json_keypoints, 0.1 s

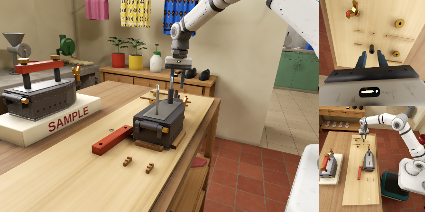R 679 -248 905, 0 0 -100, 87 50 0, 32. Camera 175 529 1139, 57 -75 -34, -78 -62 5
{"arm": {"points": [678.4, -247.9, 1025.1, 656.1, -261.1, 905.0, 701.2, -235.0, 905.1]}}

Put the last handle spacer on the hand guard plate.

{"arm": {"points": [678.7, -247.9, 1006.8, 656.3, -261.1, 886.7, 701.4, -235.0, 886.8]}}
